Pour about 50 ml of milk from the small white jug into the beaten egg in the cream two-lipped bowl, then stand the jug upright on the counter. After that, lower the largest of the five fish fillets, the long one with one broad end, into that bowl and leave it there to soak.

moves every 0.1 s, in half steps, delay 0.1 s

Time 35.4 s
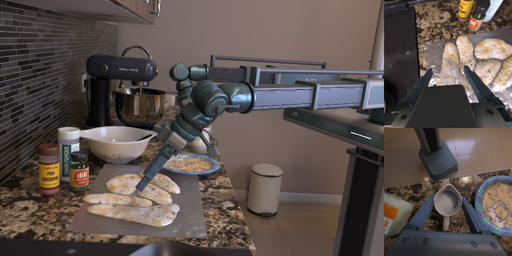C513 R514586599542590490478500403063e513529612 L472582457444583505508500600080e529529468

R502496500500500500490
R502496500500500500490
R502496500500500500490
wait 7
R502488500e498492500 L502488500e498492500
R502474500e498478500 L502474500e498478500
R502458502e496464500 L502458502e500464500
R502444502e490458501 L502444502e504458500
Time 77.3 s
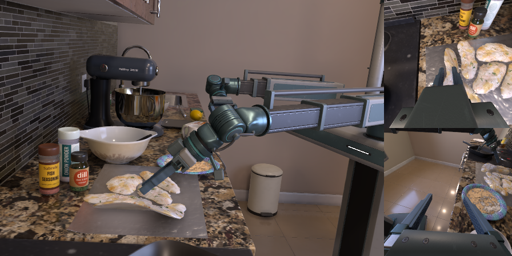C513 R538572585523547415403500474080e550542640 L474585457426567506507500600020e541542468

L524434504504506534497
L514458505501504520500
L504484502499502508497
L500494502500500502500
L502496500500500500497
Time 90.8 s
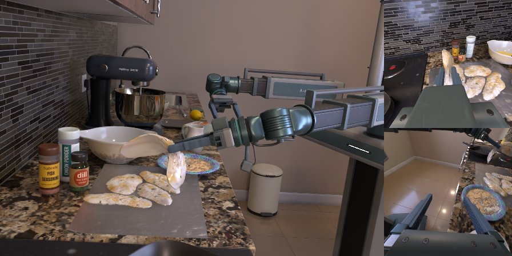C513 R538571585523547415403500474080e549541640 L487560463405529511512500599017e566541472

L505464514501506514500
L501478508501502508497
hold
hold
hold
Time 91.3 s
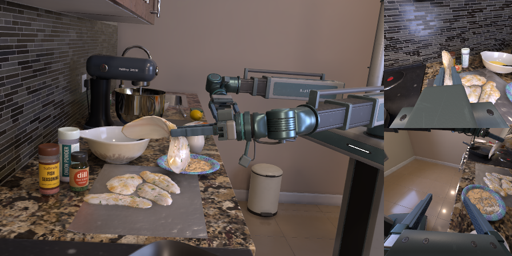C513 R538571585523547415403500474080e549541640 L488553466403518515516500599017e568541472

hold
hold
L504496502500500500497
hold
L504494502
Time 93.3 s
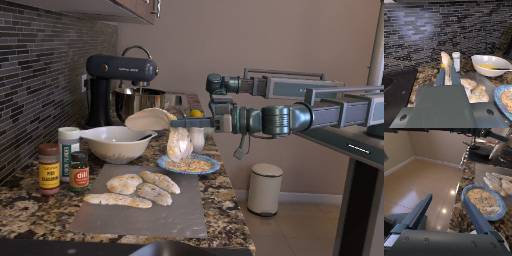C513 R538571585523547415403500474080e549541640 L487550482403513522522500598014e568541483

L479482597501514508500
L475484596502514506500
L471486598502516506500
L469488598502516504500
L467490596502516504500
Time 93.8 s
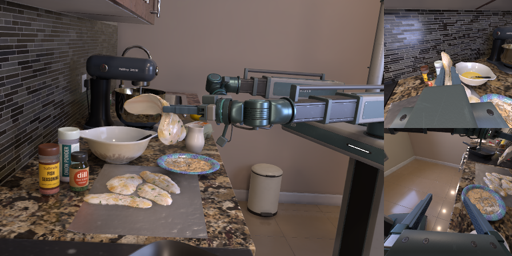C513 R538571585523547415403500474080e549541640 L480546509406507534534500594014e561541500

L463492592502518502500
L456494587500520502500
L442496576500520500500
L431500565500520500500
L424502555498520498500
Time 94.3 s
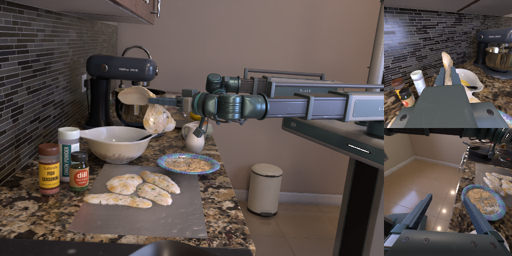C513 R538571585523547415403500474080e549541640 L468545533413506549549500587014e546541511

L422504547498518498500
L423510545496516496500
L431518543495514492500
L452538533489510485500
L472556522481504479500
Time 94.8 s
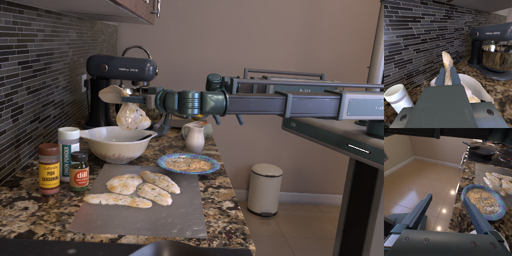C513 R538571585523547415403500474080e550541640 L447549546423512562563500578014e519541515

L487564513480502476500
L493562508480500476500
L498556504481500479500
L500546504485500481500
L500532500489500485500
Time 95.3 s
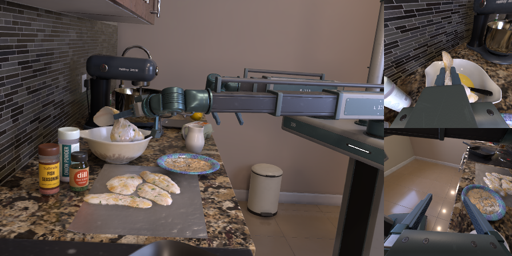C513 R538571585523547415403500474080e550541640 L442565550429538560565500576014e510541519

L502518500493500491500
L502506500
hold
hold
hold
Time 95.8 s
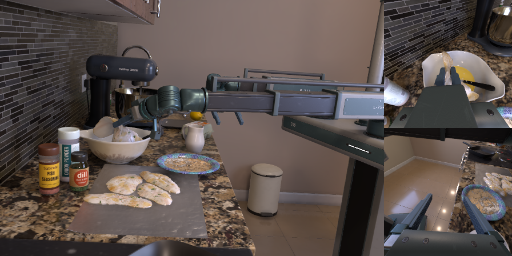C513 R538571585523547415403500474080e550541640 L441571550433547557565500576014e508541521

hold
hold
hold
hold
hold
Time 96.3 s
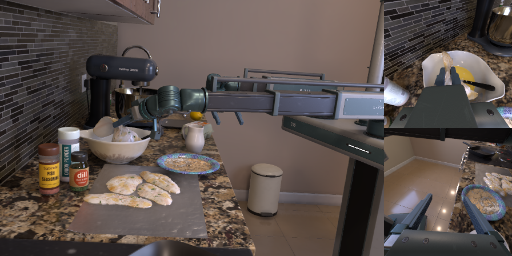C513 R538571585523547415403500474080e550541640 L441571550433547557565500576014e508541521

hold
hold
hold
hold
L502502500498500498500
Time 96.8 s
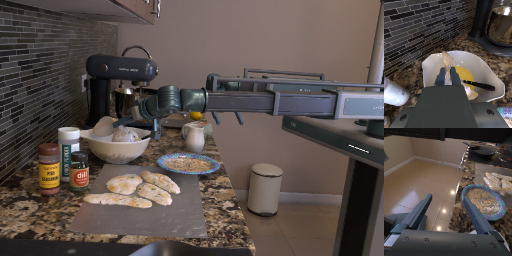C513 R538571585523547415403500474080e550541640 L441571550433547557565500576014e508541521

L498510502496500494500
L493518508493500491500
L489526509489500489500
L487530511487500487500
L485530513489500485500
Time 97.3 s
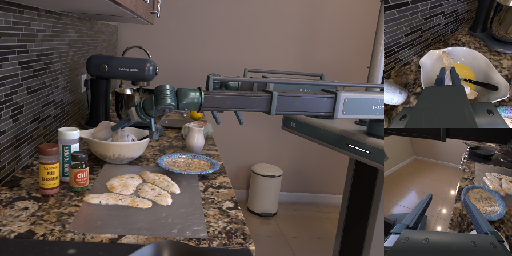C513 R538571585523547415403500474080e550541640 L440576552436554554565500576014e504541523

L483528513489500485500
L483526513489500485500
L487528513487500485500
L489530511485500485500
L493528510485500485500
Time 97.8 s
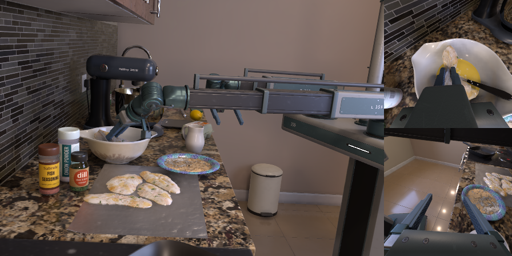C513 R538571585523547415403500474080e550541640 L435584555445569547565500576014e495541530

L495526508487500485500
L498518504491500487500
L500510502493500491500
hold
L502498500
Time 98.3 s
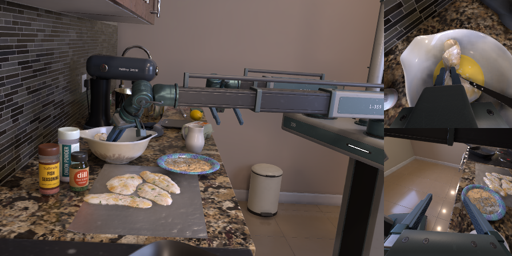C513 R538571585523547415403500474080e550541640 L433591557454579540565500576014e487541535

hold
hold
hold
hold
L502498500498498498500
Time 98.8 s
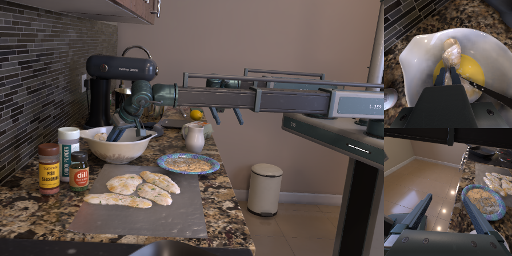C513 R538571586523547415403500474080e550541640 L433591557454580539565500576014e487541536

L502502500496498496500
L504506500496498494500
L504506498494498494497
L504506498494498494500
L504504500496500496500
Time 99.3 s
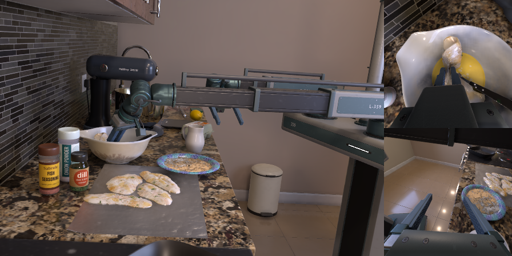C513 R538571585523547415403500474080e550541640 L434593557457583536564500577014e486541537

L504500500498500498500
hold
L502496500500500500497
hold
L502496500500500500497
